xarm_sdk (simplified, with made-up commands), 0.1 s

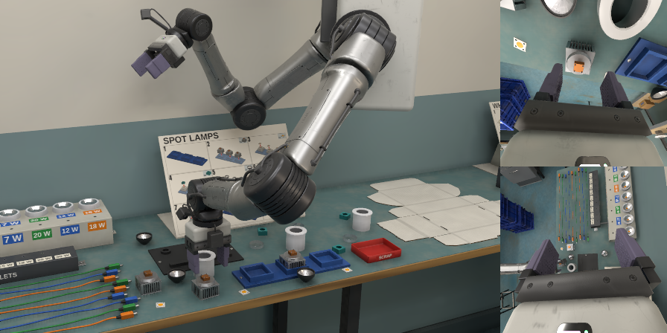R 555 8 493, 63 50 -60, 56 -82 -10, 94. L 367 236 80, 0 0 -100, -82 -57 0, 63. Base. Camera 168 1526 746, 8 -95 -31, -100 -8 1
right.set_servo_cartesian([554.9, 7.7, 492.9, -170.7, -52.5, 26.7])
right.set_gripper_position(850)
left.set_servo_cartesian([366.8, 235.9, 79.5, 179.8, 0.1, -55.0])
left.set_gripper_position(573)
base.move(0.0, 0.0, 0.0)

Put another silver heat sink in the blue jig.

right.set_servo_cartesian([554.7, 7.4, 492.8, -170.7, -52.5, 26.7])
left.set_servo_cartesian([373.5, 240.7, 73.5, 180.0, 0.1, -55.0])
